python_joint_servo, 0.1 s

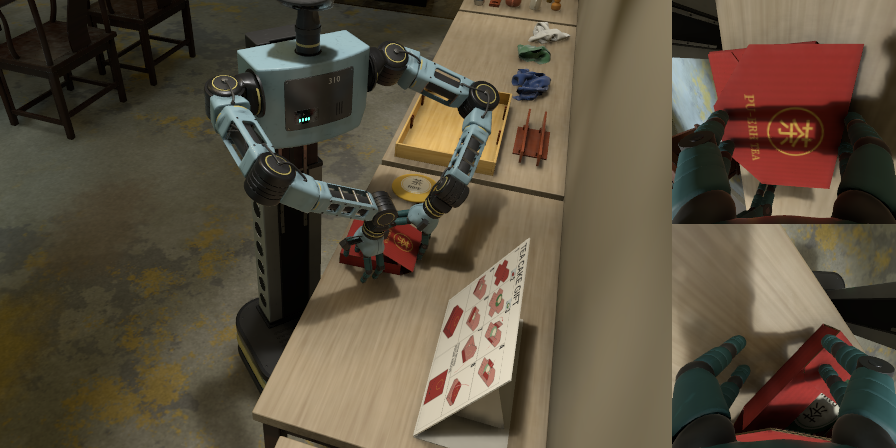R joints 78 6 -114 86 -88 70 78, 344 10 41, -22 -8 -97, -97 0 22, 78, tips 19 -47 131, 19 47 131, -19 48 131, -19 -47 131. L joints 57 56 -89 106 -82 68 87, 323 155 59, -37 -37 -85, 60 61 -52, 112, tips 19 70 129, 19 -66 131, -19 -65 131, -19 70 129. Torso joints 772. Base. Camera 1360 -660 1157, -67 39 -63, 48 87 2
right.servo_j([1.367, 0.112, -1.995, 1.494, -1.531, 1.227, 1.368])
right.gripper.move(0.078)
right.move_thumb(0.019, -0.047, 0.131)
right.move_index(0.019, 0.047, 0.131)
right.move_middle(-0.019, 0.048, 0.131)
right.move_ring(-0.019, -0.047, 0.131)
left.servo_j([0.994, 0.979, -1.562, 1.843, -1.438, 1.186, 1.517])
left.gripper.move(0.112)
left.move_thumb(0.019, 0.070, 0.129)
left.move_index(0.019, -0.066, 0.131)
left.move_middle(-0.019, -0.065, 0.131)
left.move_ring(-0.019, 0.070, 0.129)
torso.move(0.772)
base.move(0.000, 0.000, 0.000)

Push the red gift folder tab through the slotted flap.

right.servo_j([1.370, 0.104, -2.012, 1.500, -1.565, 1.214, 1.408])
right.gripper.move(0.077)
right.move_middle(-0.019, 0.023, 0.131)
left.servo_j([1.046, 0.972, -1.636, 1.996, -1.655, 1.151, 1.756])
left.gripper.move(0.105)
left.move_thumb(0.019, 0.064, 0.132)
left.move_middle(-0.019, -0.065, 0.130)
left.move_ring(-0.019, 0.063, 0.132)
torso.move(0.771)
